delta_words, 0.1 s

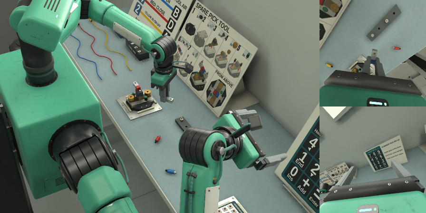R 217 765 813, 72 40 57, 46 34 -82, 110. L -8 1131 1415, 0 100 0, -47 0 -89, 14. Base. Camera 2125, -1 64 77, 100 2 0

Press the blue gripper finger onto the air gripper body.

R left 1 away 1 L left 39 down 1 away 37 cw 15 close 14 B500500500
